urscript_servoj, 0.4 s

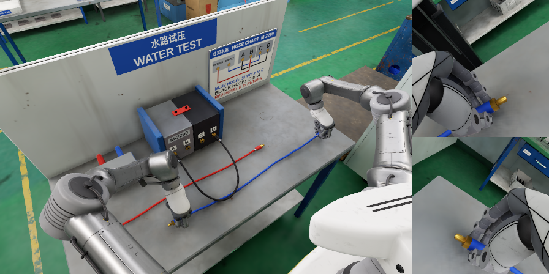R joints 69 79 -95 56 -78 103 -12, 487 -642 36, 1 -7 -100, -100 -1 -1, 12, tips 16 36 134, 26 63 136, 6 64 135, -11 44 65. L joints 99 42 -122 89 -42 76 41, 486 140 36, 0 7 -100, 100 -1 0, 12, tips 16 -36 134, 25 -63 136, 6 -64 134, -11 -45 63. Torso joints 693. Base. Camera 126 238 876, 57 -36 -74, -54 -84 -1
servoj([1.2089, 1.3829, -1.6630, 0.9765, -1.3692, 1.7932, -0.2139]) # right
rq_move(226) # right
set_thumb([0.016, 0.036, 0.134]) # right
set_index([0.026, 0.063, 0.136]) # right
set_middle([0.006, 0.064, 0.135]) # right
set_ring([-0.011, 0.044, 0.065]) # right
servoj([1.7279, 0.7251, -2.1276, 1.5579, -0.7251, 1.3286, 0.7165]) # left
rq_move(226) # left
set_thumb([0.016, -0.036, 0.134]) # left
set_index([0.025, -0.063, 0.136]) # left
set_middle([0.006, -0.064, 0.134]) # left
set_ring([-0.011, -0.045, 0.063]) # left
set_torso([0.693])
set_base([0.000, 0.000, 0.0000])

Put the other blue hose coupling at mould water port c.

servoj([1.3297, 1.3645, -1.6589, 1.1449, -1.4120, 1.8170, -0.2266]) # right
rq_move(255) # right
set_thumb([0.019, 0.061, 0.124]) # right
set_index([0.023, 0.049, 0.130]) # right
set_middle([0.006, 0.053, 0.130]) # right
set_ring([-0.011, 0.045, 0.061]) # right
servoj([1.7806, 0.7269, -2.0987, 1.4849, -0.7932, 1.4556, 0.5044]) # left
rq_move(255) # left
set_thumb([0.018, -0.062, 0.124]) # left
set_index([0.024, -0.049, 0.130]) # left
set_middle([0.006, -0.054, 0.130]) # left
set_ring([-0.011, -0.046, 0.060]) # left
set_base([0.000, 0.000, -0.0003])
